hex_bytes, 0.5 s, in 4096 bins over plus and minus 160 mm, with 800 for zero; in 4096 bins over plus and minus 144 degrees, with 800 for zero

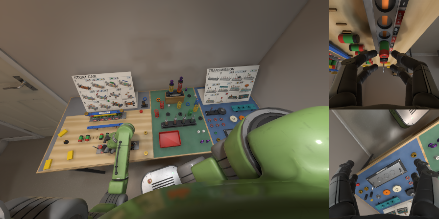R 517 614 170, 0 100 0, -90 0 44, 126, tips 18 -74 147, 18 74 147, -18 74 147, -18 -74 147. L -366 714 191, -67 73 -8, 11 -1 -99, 29, tips 18 23 146, 18 -23 146, -18 -22 146, -18 22 146. Base. Camera 792, 0 84 55, 100 0 0

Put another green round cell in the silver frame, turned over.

8008008008008008000008008008008008008008008008008008008006636787B7841835851C2F800800800800800800800800800800800800800800800
